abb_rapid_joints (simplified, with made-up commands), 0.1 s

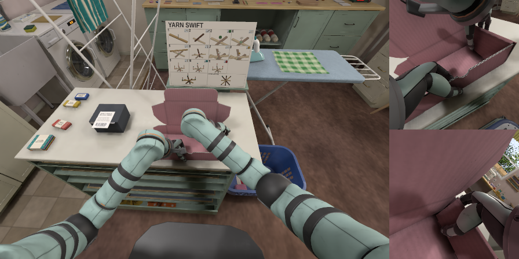R joints 46 1 -39 79 56 -161 173, 499 -59 23, 11 -4 -99, 45 -89 9, 52, tips 12 8 104, 18 73 106, 3 73 105. L joints 18 17 -27 118 54 -105 86, 401 62 13, -18 -40 -90, -98 -1 21, 0, tips 13 -30 105, 16 -40 103, 4 -41 100. Torso joints 289. Base. Camera 109 6 552, 62 4 -78, 6 -100 0
T_ROB_R: MoveAbsJ [45.9,0.8,-39.3,79.3,55.7,-160.6,172.8], v10, fine, tool0;
T_ROB_R: g_MoveTo 51.8;
T_ROB_R: Set_thumb [11.6,8.5,104.5];
T_ROB_R: Set_index [18.1,73.0,105.5];
T_ROB_R: Set_middle [3.1,72.7,105.2];
T_ROB_L: MoveAbsJ [18.3,17.4,-27.2,118.0,54.0,-105.2,85.8], v10, fine, tool0;
T_ROB_L: g_MoveTo 0.0;
T_ROB_L: Set_thumb [12.6,-29.8,105.1];
T_ROB_L: Set_index [16.0,-39.9,102.8];
T_ROB_L: Set_middle [4.3,-40.5,100.2];
Set_torso [289.1];
Set_base [0.0,0.0,0.0];

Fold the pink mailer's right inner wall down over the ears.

T_ROB_R: MoveAbsJ [45.6,-0.3,-39.0,78.2,52.8,-160.4,172.1], v50, fine, tool0;
T_ROB_R: g_MoveTo 52.4;
T_ROB_R: Set_thumb [12.6,7.5,104.5];
T_ROB_R: Set_index [18.1,73.1,105.5];
T_ROB_R: Set_middle [3.2,72.2,105.3];
T_ROB_L: MoveAbsJ [17.7,17.3,-27.4,116.5,53.7,-103.5,85.1], v60, fine, tool0;
T_ROB_L: Set_thumb [15.2,-51.9,96.7];
T_ROB_L: Set_index [16.3,-34.4,100.2];
T_ROB_L: Set_middle [4.2,-40.1,102.2];
Set_base [-0.1,0.2,0.0];
